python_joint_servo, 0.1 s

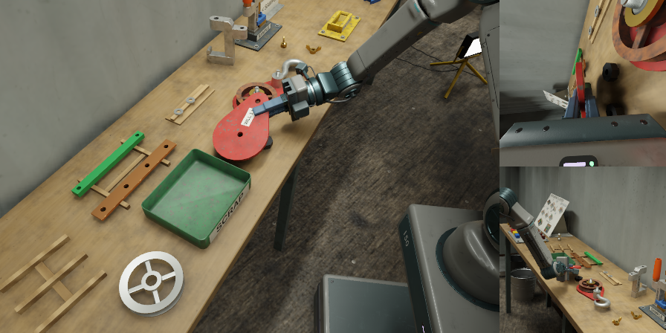R joints 77 47 24 112 84 57 106, 511 -316 80, 90 35 -26, -18 -25 -95, 8. Torso joints 464. Camera 465 313 639, 7 -63 -77, -99 -12 1
arm.servo_j([1.345, 0.817, 0.427, 1.958, 1.474, 0.991, 1.842])
arm.gripper.move(0.008)
torso.move(0.464)

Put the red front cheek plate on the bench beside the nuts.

arm.servo_j([1.343, 0.847, 0.424, 1.951, 1.479, 0.994, 1.819])
arm.gripper.move(0.000)
